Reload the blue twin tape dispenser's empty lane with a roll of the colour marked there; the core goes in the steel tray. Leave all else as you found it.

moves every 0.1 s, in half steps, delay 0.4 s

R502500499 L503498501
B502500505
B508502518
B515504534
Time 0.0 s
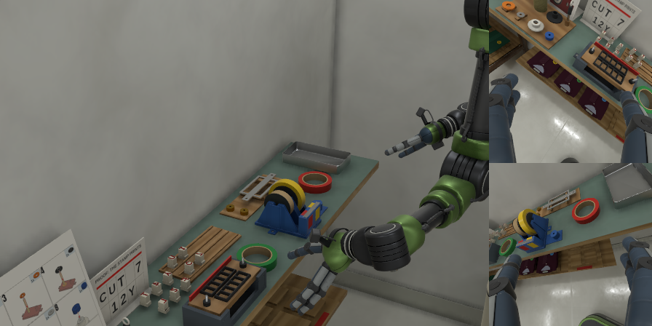C527 R605726710418555517543539581126t500425646i512574647m488574647e721682659 L521721548428568511497482598126t500575645i512426647m488426647e618682589

R497500503 B522506549
B526507559
L494502502 B528507564
B528507564
B525507559
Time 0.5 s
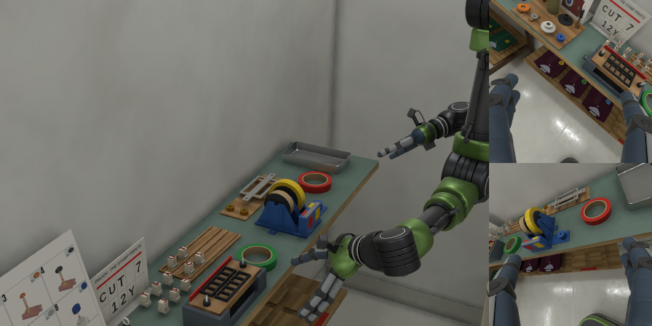C527 R596726706417555511537539584126t500425646i512574647m488574647e716682663 L523720539427568505490482598126t500575645i512426647m488426647e617682588

B520506548
B514504534
B507502517
hold
hold
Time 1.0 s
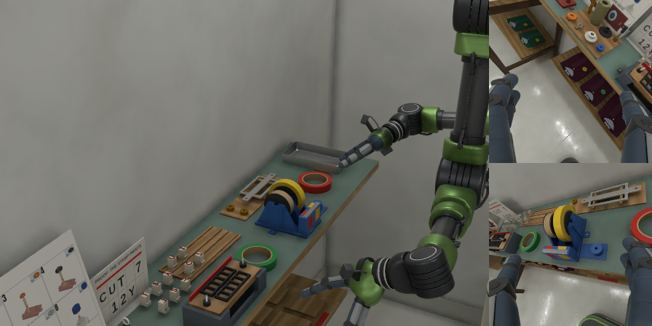C527 R563726693417555491516539590126t500425646i512574647m488574647e692682678 L532721513428569488468482593126t500575645i512426647m488426647e613682582

hold
hold
hold
hold
hold
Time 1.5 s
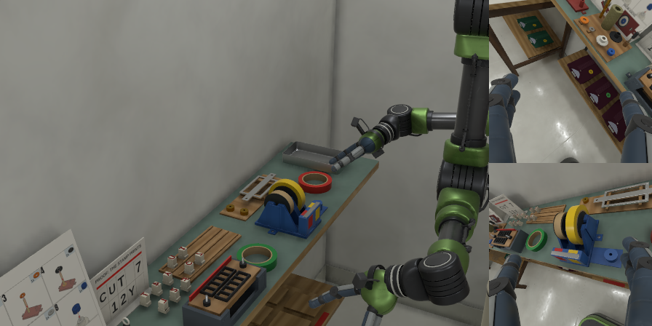C527 R559726688417555487512539591126t500425646i512574647m488574647e685682681 L535720507429568485463482591126t500575645i512426647m488426647e612682580

hold
hold
R496500502498498498500t500506500i500494500m500494500 L503498518500502498500t500494500i500506500m500506500
R488502505498496496500t500512500i500488500m500488500 L499500538500506496500t500488500i500512500m500512500
R481504509498494494500t500511500i500489500m500489500 L495502573501512492500t500488500i500512500m500512500
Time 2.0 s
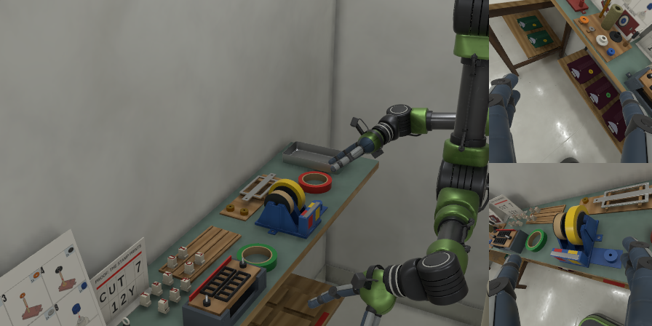C527 R558726688417555487512539591126t500425646i512574647m488574647e685682681 L535721507429569485463482591126t500575645i512426647m488426647e612682580

R475504514495492492500t500511499i500490499m500490499 L493502601501518488500t500489500i500511500m500511500
R469504516495488488500t500511500i500489500m500489500 L493502625501522484500t500489500i500511500m500511500
R463504521493486484500t500511500i500489500m500489500 L492502635501526484500t500489500i500511500m500511500
R460502525491484481500t500512500i500488500m500488500 L492502641501526482500t500489500i500511500m500511500
R458500529490482479500t500511500i500489500m500489500 L490504641501526482500t500489500i500511500m500511500
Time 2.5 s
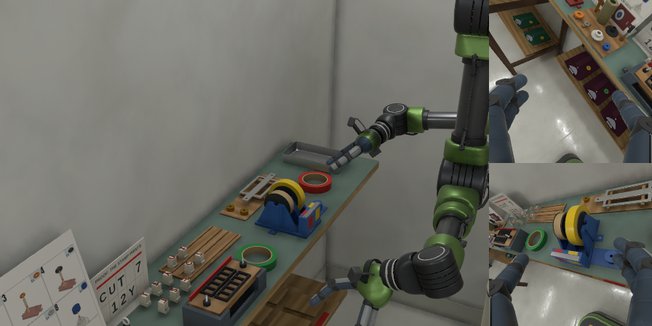C527 R556726689419557485511540591108t500437646i512562647m488562647e682682682 L534721514430571488466483593107t500563646i512438647m488438647e613682583

R458496531490482479500t500511500i500489500m500489500 L490504641501526482500t500489500i500511500m500511500
R462494525491484481500t500512500i500488500m500488500 L492504641503526484500t500489500i500511500m500511500
R468492504495492488500t500512500i500488500m500488500 L492504641503526484500t500489500i500512500m500512500
R477492482500500498500t500512500i500488500m500488500 L492504641503526484500t500488500i500512500m500512500
R491490463506506506500t500508498i500494499m500494499 L492502641503526484500t500488500i500512500m500512500
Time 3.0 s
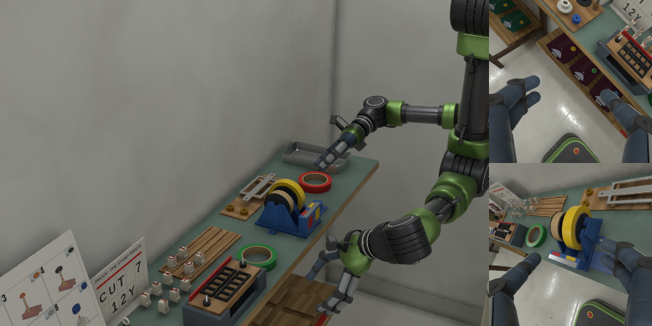C527 R549727693427563475507543590077t500452646i512547647m488547647e668682688 L532722539438578498479485597078t500548646i512453647m488453647e618682594

R507488453509510513500t500503500i500497500m500497500 L494502641503526482500t500495499i500504499m500504499
R524486448513514517500t500507499i500494499m500494499 L492502641503526482500t500485495i500512497m500512497
R536484449516514521500t500517495i500486497m500486497 L490504641503526482500t500497499i500502499m500502499
R545478453518514523500t500504499i500496499m500496499 L490504643503526484500t500487496i500510498m500510498
R547474459518514523500t500494502i500503501m500503501 L488504643503526484500t500503502i500499501m500499501
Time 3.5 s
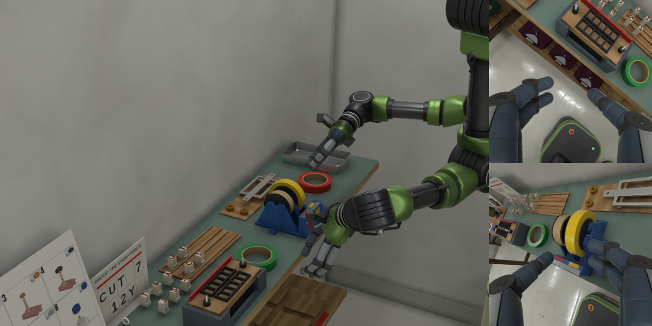C527 R542726692433568470506545589044t500469645i512530647m488530647e659681692 L529723569449585509495486599043t500531646i512470647m488470647e626682599

R544470465518514523500t500490503 L488504643503526484500t500494499i500505499m500505499
R536470469518514523500 L488504643503526482500t500506503i500497502m500497502
R522472472518514523500 L490504643503526482500
R508474475520514521500 L488504643503526482500
R488480475519512519500 L488504643503526482500i500498500m500498500
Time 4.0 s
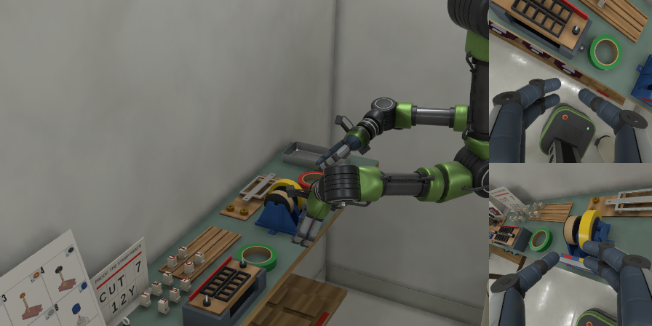C527 R550722682421559485509535593033t500475645i512525646m488525646e676683685 L526724600464591519512485598024t500520644i512479645m488479645e628682595

R468486474517512517500 L488504645503526482500
R454492473517510517500 L488504645505526482500t500501500
R446494474517510515500 L488504645505526482500
R444496474515508513500 L488504643503526482500
R448498476511506509500 L488504643503526482500
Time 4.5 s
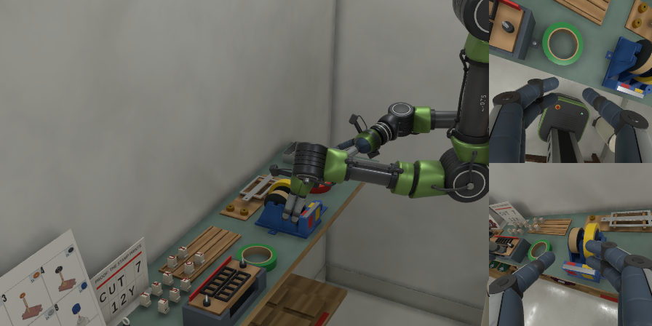C527 R551717677412548500514525596039t500471645i512527647m488527647e688682684 L523726629480595524527482594031t500524646i512476647m488476647e616683591

R456498477509504507500 L488502641503524484500
R465496480506502506500 L489502633503522484500
R475496486506502504500 L492500609503518486500
R481496489 L496498581501514490500
R489498493 L499498548
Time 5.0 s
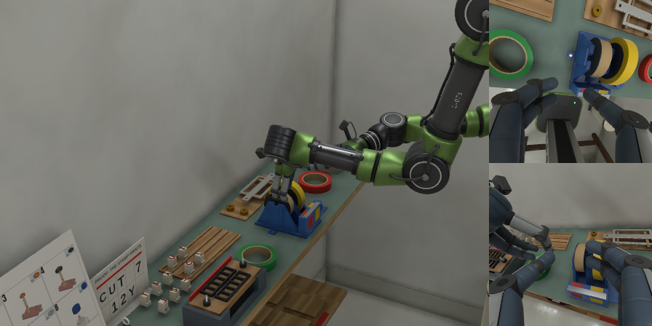C527 R541716673409540510518517597039t500471645i512527647m488527647e681682686 L520727656496596527540477589032t500525646i512476646m488476646e598680598

L502498524502504498500
hold
L502498500
hold
hold
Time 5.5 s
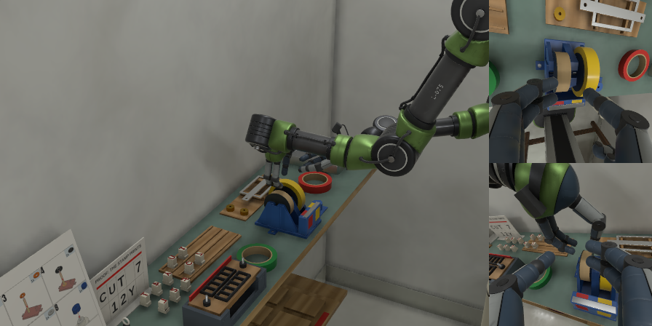C527 R535716670408537513519514597039t500471645i512527647m488527647e675683686 L518728677508596528548472583032t500525646i512476646m488476646e583675608

hold
R502498500
R504496500
hold
hold
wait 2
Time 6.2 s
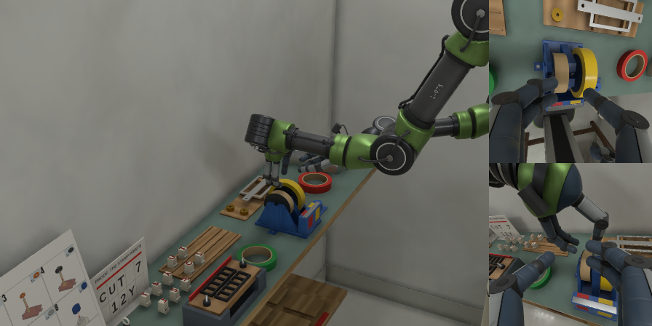C527 R535716670408537513519514597039t500471645i512527647m488527647e675683686 L518728678509595528549471582032t500525646i512476646m488476646e582674608

L502504500
L502512498
L502526498
L502538498
L504546498
L502548498
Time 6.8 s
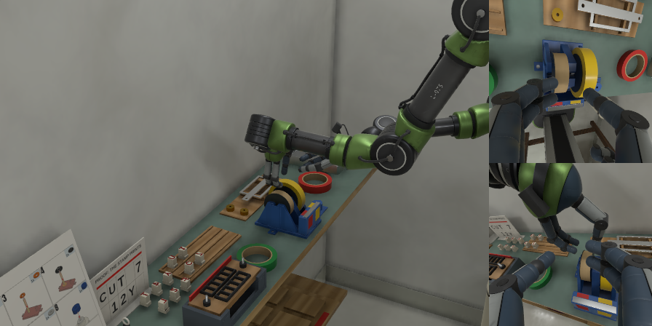C527 R535716670408537513519514597039t500471645i512527647m488527647e675683686 L518728678509595528549471582032t500525646i512476646m488476646e582674608

L502544498
L502536500
L502524500
L502514500
L502506500
